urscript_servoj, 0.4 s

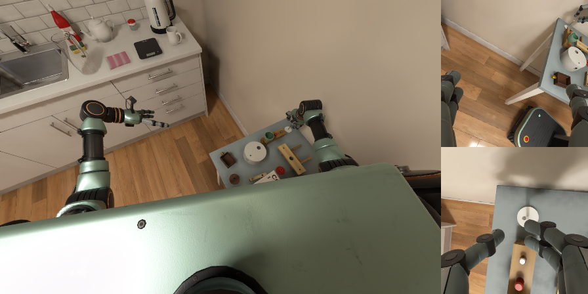R joints 14 29 68 21 -64 145, 549 -510 102, 32 -19 -93, -86 -46 -21, 24, tips 0 -21 145, 12 20 146, -12 20 147. L joints 20 21 83 66 -86 46, 575 216 253, 26 -70 -67, -75 -58 31, 126, tips 0 75 145, 12 -74 147, -12 -74 147. Torso joints 869. Base. Camera 115 -10 828, 42 -7 -90, -16 -99 0
servoj([0.2457, 0.5130, 1.1921, 0.3579, -1.1234, 2.5371]) # right
rq_move(206) # right
set_thumb([0.000, -0.021, 0.145]) # right
set_index([0.012, 0.020, 0.146]) # right
set_middle([-0.012, 0.020, 0.147]) # right
servoj([0.3405, 0.3730, 1.4486, 1.1510, -1.4956, 0.8038]) # left
rq_move(0) # left
set_thumb([0.000, 0.075, 0.145]) # left
set_index([0.012, -0.074, 0.147]) # left
set_middle([-0.012, -0.074, 0.147]) # left
set_torso([0.869])
set_base([0.000, 0.000, 0.0000])

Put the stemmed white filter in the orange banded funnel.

servoj([0.2594, 0.5168, 1.1528, 0.3627, -1.1021, 2.5283]) # right
set_thumb([0.000, -0.021, 0.146]) # right
set_index([0.012, 0.020, 0.147]) # right
set_base([0.000, 0.000, 0.0001])
